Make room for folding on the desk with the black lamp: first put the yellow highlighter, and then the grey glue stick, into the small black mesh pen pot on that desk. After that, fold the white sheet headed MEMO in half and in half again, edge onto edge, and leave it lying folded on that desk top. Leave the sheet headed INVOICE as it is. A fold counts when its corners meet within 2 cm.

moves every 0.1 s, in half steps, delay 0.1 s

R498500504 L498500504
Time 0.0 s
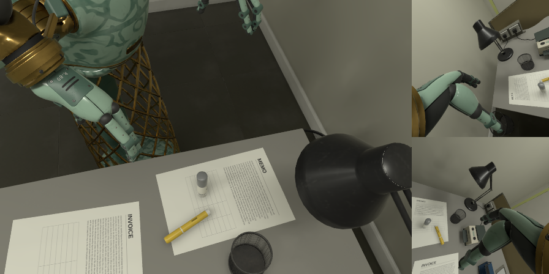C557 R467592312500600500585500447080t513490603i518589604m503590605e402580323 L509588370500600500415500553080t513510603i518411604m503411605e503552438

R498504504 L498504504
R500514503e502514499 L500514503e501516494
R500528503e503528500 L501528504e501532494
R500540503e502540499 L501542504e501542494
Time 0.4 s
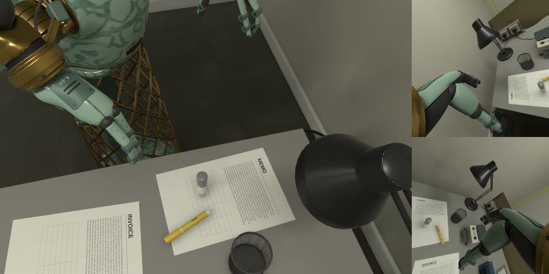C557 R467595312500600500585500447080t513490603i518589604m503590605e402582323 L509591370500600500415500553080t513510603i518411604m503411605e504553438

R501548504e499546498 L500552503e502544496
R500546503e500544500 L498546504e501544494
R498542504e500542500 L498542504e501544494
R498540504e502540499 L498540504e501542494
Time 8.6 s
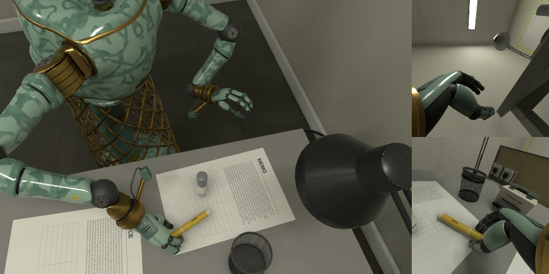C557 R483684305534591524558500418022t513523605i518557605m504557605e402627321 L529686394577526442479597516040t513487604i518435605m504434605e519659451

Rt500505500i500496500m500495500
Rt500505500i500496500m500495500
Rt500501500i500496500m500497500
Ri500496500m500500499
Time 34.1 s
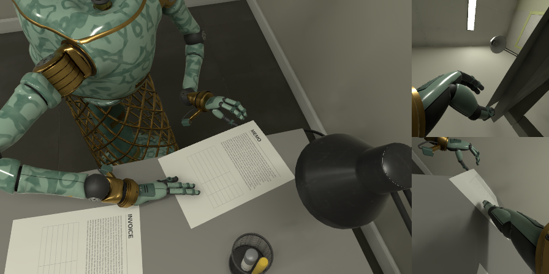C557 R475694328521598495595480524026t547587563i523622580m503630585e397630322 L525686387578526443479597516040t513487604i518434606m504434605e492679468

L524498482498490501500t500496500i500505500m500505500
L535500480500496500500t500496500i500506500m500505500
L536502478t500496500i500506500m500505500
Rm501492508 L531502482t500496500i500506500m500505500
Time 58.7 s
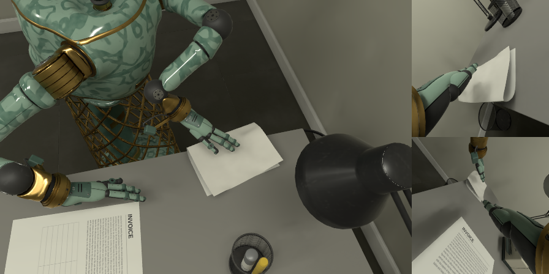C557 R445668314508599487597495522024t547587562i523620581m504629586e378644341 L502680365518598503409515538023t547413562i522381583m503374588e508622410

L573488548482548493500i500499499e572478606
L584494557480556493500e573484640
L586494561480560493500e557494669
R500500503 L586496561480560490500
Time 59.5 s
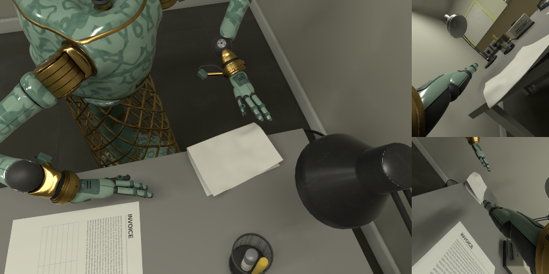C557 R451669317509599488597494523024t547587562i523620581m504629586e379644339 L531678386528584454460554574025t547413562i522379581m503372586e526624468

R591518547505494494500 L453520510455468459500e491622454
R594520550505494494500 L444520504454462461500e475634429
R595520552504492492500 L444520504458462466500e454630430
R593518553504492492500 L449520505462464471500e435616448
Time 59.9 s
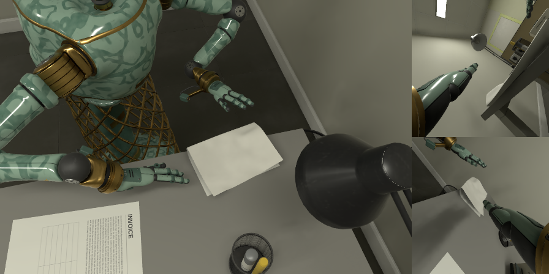C557 R471674327513599492596489527024t547587562i523620581m504629586e388635328 L522682387562553443467584542025t547413562i522379581m503372586e523650462

R589518551504494492500 L459516505469470475500e432590468
R584516547504494492500 L469514505477478482500e442562478
R564512540504494495500 L478510504483486487500e458538486
R543508528502496496500 L487506502491492491500e472522493
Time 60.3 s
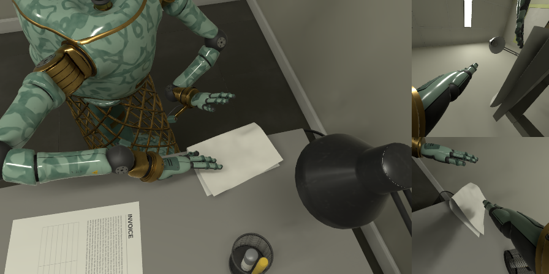C557 R490677337518598496594485532024t547587562i523620581m504629586e409622319 L515684388580529448476596517025t547413562i522379581m503372586e509670453

R522504516 L492502503496496495500
R506502508500498497500
L498500501
hold
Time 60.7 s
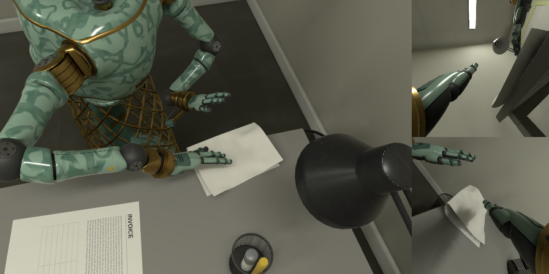C557 R495678339519598497593483533024t547587562i523620581m504629586e416620318 L513684388583525450478597513025t547413562i522379581m503372586e505674452

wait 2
Lt501501500i500501501
Lt513512507i499506507m500503503
Lt519535522i498513512m500513511
Lt505560535i496526519m500525516
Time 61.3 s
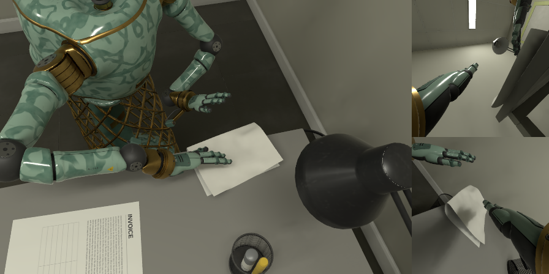C557 R495678339520598497593483533024t547587562i523620581m504629586e416620318 L513684388583526450478597513026t550415564i522381583m503372586e505674452

Lt472576536i497526516m500529514
Lt454567522i498518510m500526509
Lt460539508
Lt478522498
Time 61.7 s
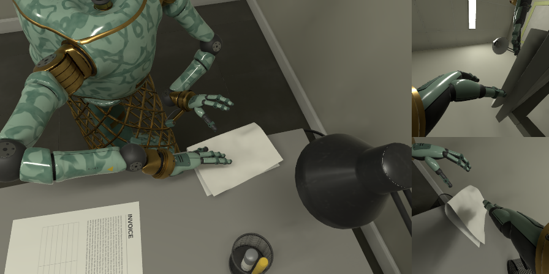C557 R495678339520598497593483533024t547587562i523620581m504629586e416620318 L513684388583526450478597513071t539489605i518408603m504403604e505674452

Lt491510497
Lt493505498
Lt495502499
hold
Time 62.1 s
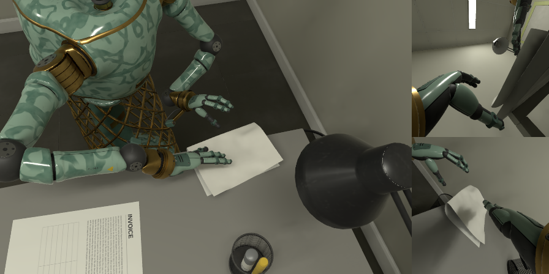C557 R495678339520598497593483533024t547587562i523620581m504629586e416620318 L513684388583526450478597513080t516510603i518411604m504410605e505674452

hold
hold
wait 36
R500518503500502500500 Lt500490502i500509502m500505500
R500538500500504500500 Lt500483502i500516502m500512500
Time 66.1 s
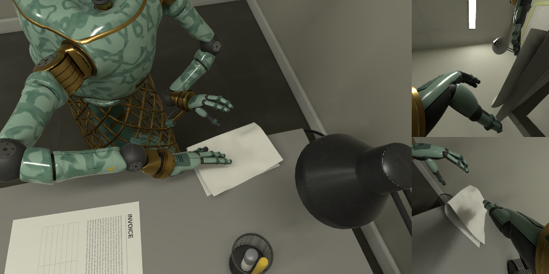C557 R495679339520598497593482533024t547587562i523620581m504629586e416620318 L513684388583526450478597513080t513510603i518411604m504410605e505674452

R500550500500504500500 Li500515501
R501554502 Lt500490500i500510500m500511500
R500544503 Lt500498500i500502500m500506500
R500532503 L501500502t500498500i500502500m500505500
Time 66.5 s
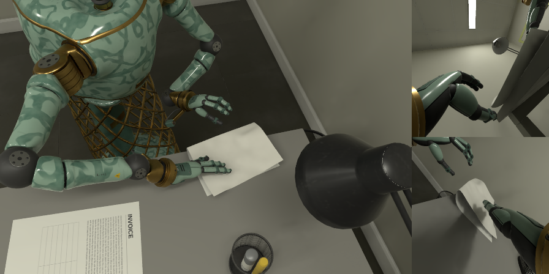C557 R495690339519598497594483531024t547587562i523620581m504629586e419625317 L513684388583526450478597513055t513494605i518428606m504424605e505674452

R500526503 L514498495t500500499i500498500m500501500e501500504
R500520503 L528498487t500496500i500502500e500500507
R498512504500498500500 L528498484t500499500m500503500e499502506
R498506504498496501500i500500501 L523498488t500498500i500501500m500502500e496502505
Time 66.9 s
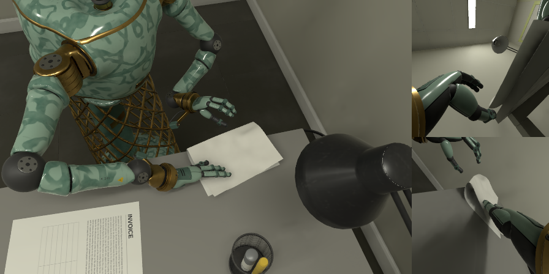C557 R495694339520598497593482531026t547587562i523621580m503630584e420629317 L517684386583525450478597513052t513492605i518428606m504426605e505674453

R498502504i500499502m501498503 L515500494t500494500i500503500m500504500e498502504
Rm501497503 L504500499t500499500i500500499m500501500
Ri500498503m501496504 Lt500502500m500501500
Li500499500
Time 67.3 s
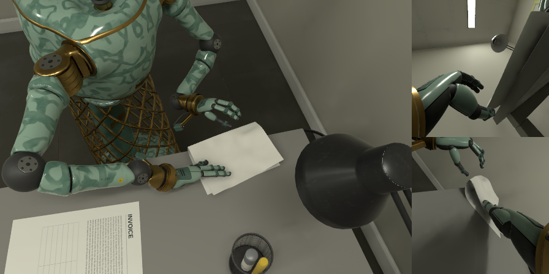C557 R495695339520598497593482533026t547587562i523622580m503631584e420629317 L520684384583526450478597513046t513489605i518430605m504429606e505674454

Ri500497503m501496504
R498504501i499497503
R497506500500494503500m502496504
R498506497500490503500
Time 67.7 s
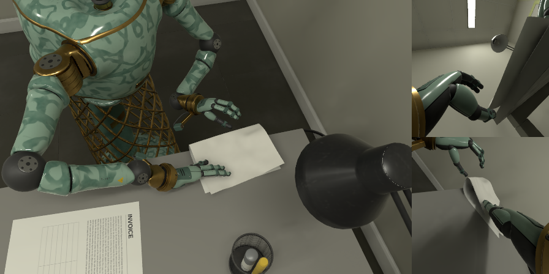C557 R495695339520598497592482533025t547587562i523621580m503630584e420629317 L520684384583526450478597513050t513492605i518429606m504429606e505674454

R499506496500488503500m503496505
R498506494498490504500
R499504496497494502500i499497504
R499504498i499496504
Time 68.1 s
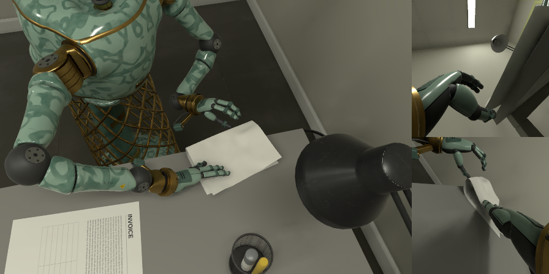C557 R495695338521598499590481540026t547587562i523622580m503630584e424623317 L520684384583526450478597513050t513492605i518429606m504429606e505674454

R497504500498500504500i499496504m503495506
hold
R498506501i499496504
Rm502494506
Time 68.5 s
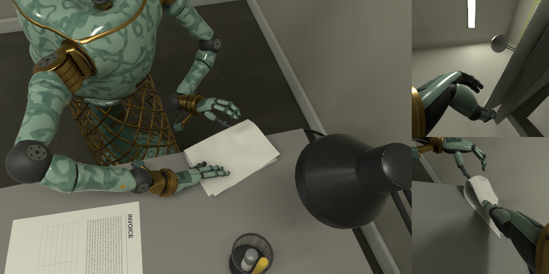C557 R495695338522598500589481541025t547587562i523621581m504630585e425621318 L520684384583526450478597513050t513492605i518429606m504429606e505674454

hold
Rm502494506
Ri499497504
hold
Rm502494507 L502500499500498500500t500495500i500505500m500505500
Ri498496504 L511500492500492500500
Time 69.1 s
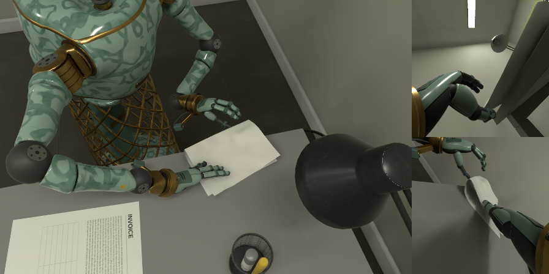C557 R495695338522598500589480541025t547587562i523621581m504629585e425622318 L520684384583526450478597513050t513492605i518429606m504429606e505674454

L523502483500486500500m500505500
Rm502494506 L533504481t500496500i500505500m500506500
Rm502494506 L537506480t500496500i500505500m500506500
Rm502495506 L539506482t500496500i500506500m500506500
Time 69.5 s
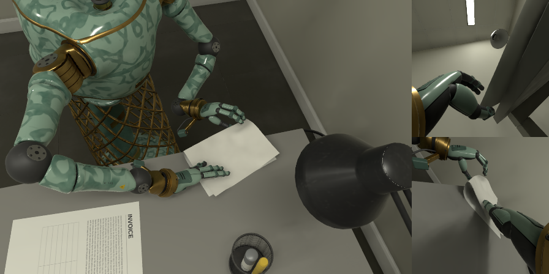C557 R495695338522598500589480541024t547587562i522620581m504629585e425622318 L524684381586525456477597512039t513487605i518435606m504435606e504674450

Rm502494506 L532504486t500496500i500506500m500506500
Ri499497504m502494506 L515504494t500495500i500506500m500506500
Lt500495500i500506500m500506500
Lt500495500i500506500m500506500
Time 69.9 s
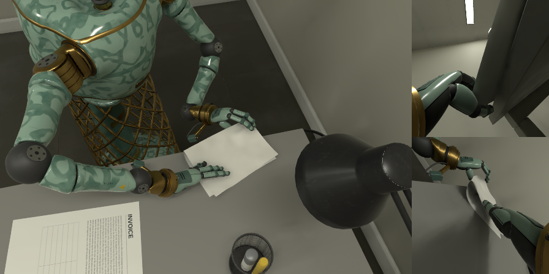C557 R495695338522598500589480541025t547587562i522620581m504629585e425622318 L531685378586526456477597512027t513482605i518442606m504443606e506673447

Lt500495500i500506500m500506500
Lt500495500i500506500m500506500
Rm502493507 Lt500495500i500507500m500506500
Lt500494500i500507500m500506500
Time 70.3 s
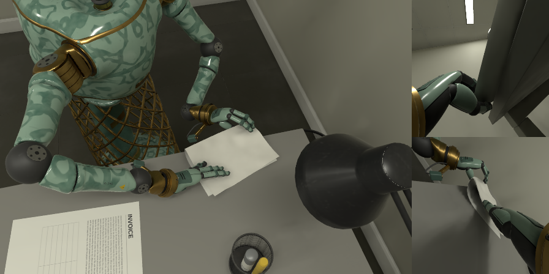C557 R495695338522598500589480541025t547587562i522621581m504629585e425622318 L531685378586526455477597512014t513476605i518449606m504450606e506673447

L501498502502500499500t500494499i500507499m500506499
L498494501506500491500t500494499i500508498m500506499
L497490500510500480500t500494500m500506500
Ri499497503 L496484498518500470500i500505499m500505500
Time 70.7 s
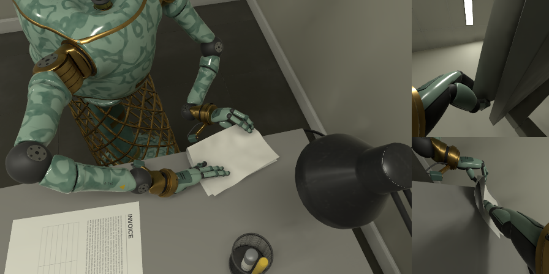C557 R495695338522598500589480541024t547587562i522620582m504629585e425622318 L531685378587524456480597514001t513470604i518457605m504458605e506673448

L493480498523500461500t500494500
L490476497529500452500t500494498i499503499m500503498e512490503
L486476495533502446500t500488496i498507497m500505497e515488507
Rm501493507 L483476490534502445500t501484494i498510496m500506496
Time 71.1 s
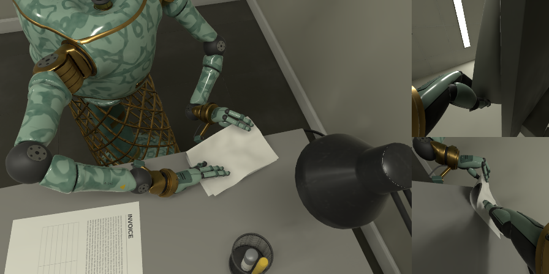C557 R495695338522598500589480541024t547587562i522620582m504629585e425622318 L530680377591505459508595530000t513470606i519458606m504460607e508671447

L482478489534502445500t501483495
L478482487536502444500m501506497
L475484486536502444500
Ri501498502 L474488484533502444500
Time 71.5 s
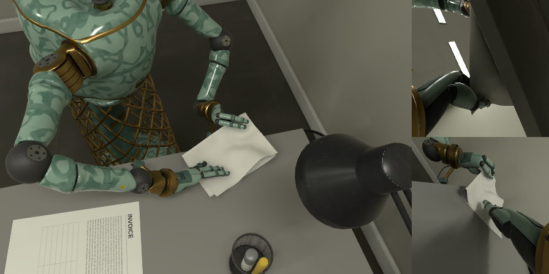C557 R495695338522598500589480541024t547587562i521620582m504629585e425622318 L525674374587478455546572552000t512470606i518459605m502460606e513666448

L474492484533504444500e520476507
L475494486534508445500
Ri502498502 L478498487534510445500
L478502487534514445500
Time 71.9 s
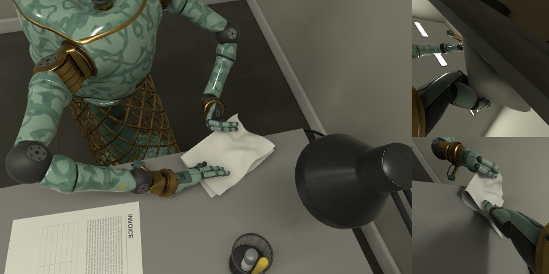C557 R495695338522598500589480541024t547587562i521620582m504629585e425622318 L519672370570457443570531564000t512470606i518459605m503459607e518660450

L479504488535518447500t502483494
Ri502499502 L482504489537520448500
L483506490538520450500
L484508492539520452500e518444507
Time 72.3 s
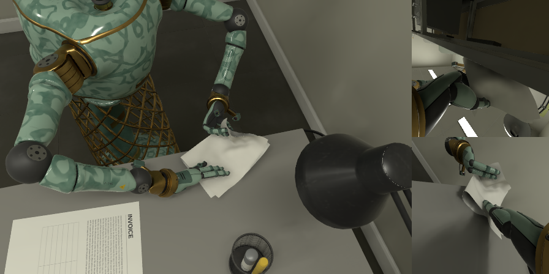C557 R495695338522598500589480541024t547587562i522620582m504629585e425622318 L514672367542451424581483556000t512471606i518459605m503460607e524649451

Ri502498502m500493508 L486510491540520453500
Ri502499501 L487510492543518454500
L487512492545518453500
Ri501498502m499494507 L488514494546516454500
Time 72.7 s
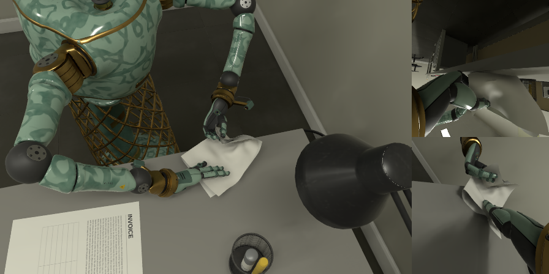C557 R495694338522598500589480541025t547587562i523621581m504629586e425622318 L510674364514467407573440532000t512471606i518460605m503460606e527636452

Rm499493507 L491516494547514456500
Rm499492508 L492516496548512457500
Rm500491509 L492514496547512459500
Rm500493507 L492512496541510465500
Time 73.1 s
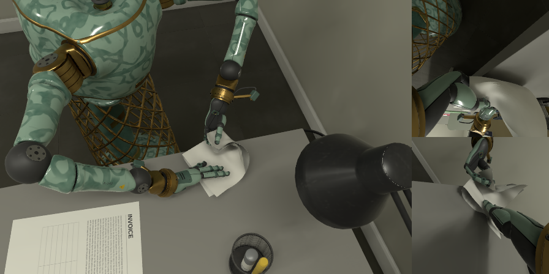C557 R495694338522598500589480541024t547587562i523621581m503629586e425622318 L507679363497499400549413499000t512471606i518460605m503460606e527624448

Rm500494506 L485510493534506468500
L468506484527502473500
Rt499500501i500498502 L456500473519500476500
L449492468511500482500
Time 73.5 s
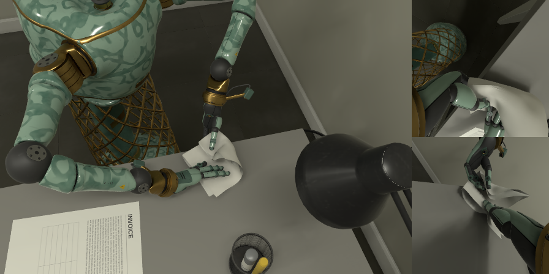C557 R495694338522598500589480541024t547588562i523620581m503629586e425622318 L504681361495527404526407473000t511471606i518460605m503460606e525619439

L450488469506500491500
Rt501499501i500498502 L456486473500500500500
R497506502m500493507 L458484476495500506500
Rt501499500 L463484480494500509500
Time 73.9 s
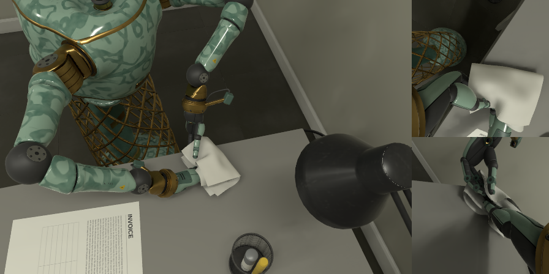C557 R495695338522598500589480541025t546587563i523621581m504629585e425622318 L493679354498532405518407468000t511471606i518460605m503460606e521617428

Ri500498502m500493507 L471488484496502508500
L482494493
hold
Rm498493507
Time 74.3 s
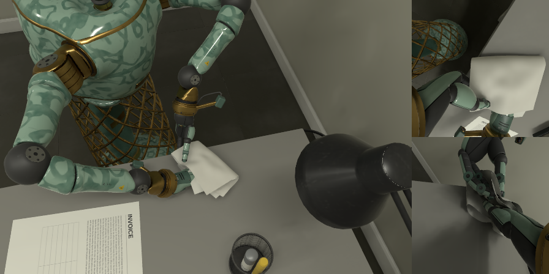C557 R495695338523597500589479541025t547587563i523620581m505629585e425622317 L488676350497529405522407470000t511471606i518459605m503461606e519617425

Rt500501500 L497500502
Ri500499502m497493507 L500502503500500497500
L513506508504500492500
R500508507498502507500m497493507 L528510512509502489500
R499508516498508507500i500499501m497493507 L534512512509500486500
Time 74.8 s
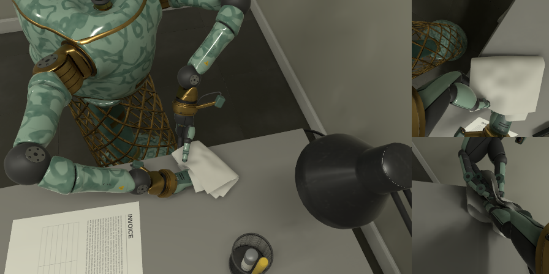C557 R495695338523597500589479541025t547587562i522620582m505629585e425622317 L489677350497530405520407470000t511471606i518460605m503461606e519617425

R494506512498514507500m498493507 L527510510506500488500e500500500
R491506504498516507500i502498502 L516506505
R494506505496512505500e484530502 L507504502502500499500
Rm501493508e496516501
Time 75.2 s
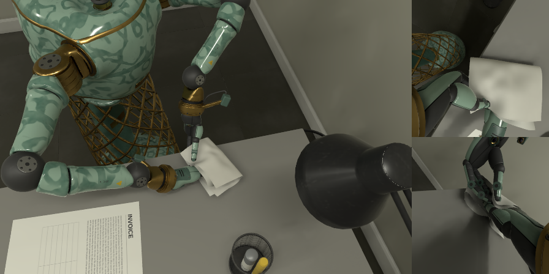C557 R495695339521598499592480534025t547587563i522621581m502629585e419629317 L494678352499535406513407465000t511471606i518460605m503460606e519615425

hold
hold
Rm501492508
L504502505
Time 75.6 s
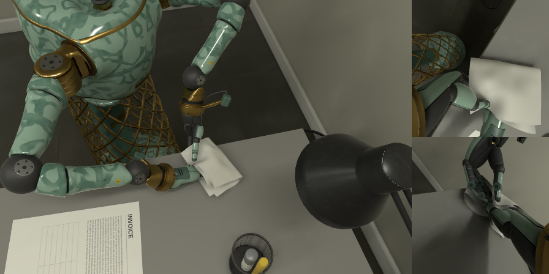C557 R494695339522598498593480532025t546588563i523621581m503630585e418631317 L494679352499536407513407465000t511471606i518460605m503461606e519615425

L511508515
R496502501t501500500 L513516521
R491490494m501492508 L506520515
R479482485i500498502 L501522509
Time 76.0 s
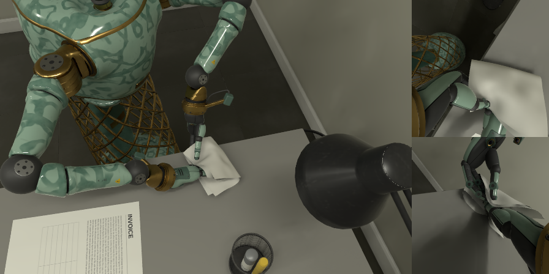C557 R494694339521598497593480532025t547587563i523621581m503629586e418631317 L496680354499535406513407465000t511471606i518460605m503460606e520616427

R460486470t501500500m501494506
R445490459500502503500t501500499i499501499m500497503
R439492453m500500501
R442488458t501500500i500502498m500505496
